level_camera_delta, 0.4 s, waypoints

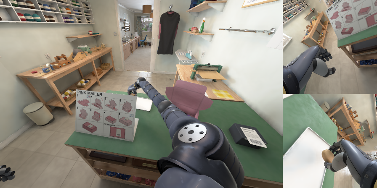R -81 549 738, 10 96 26, -92 -1 39, 39, tips 15 21 124, 21 76 125, 4 74 126, -13 70 121, -27 71 109. L -458 432 70, -3 99 13, 24 14 -96, 33, tips 15 -23 125, 21 -71 125, 4 -71 125, -13 -71 121, -27 -74 109. Base. Head -48 36. Camera 614, 0 59 81, 100 0 0

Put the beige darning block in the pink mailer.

R555479464500505500485t500513497i500495500m501493498r500500500l500500500 L500500500500500500501t500500500i500501500m500500500r500501500l500501500 B500500500
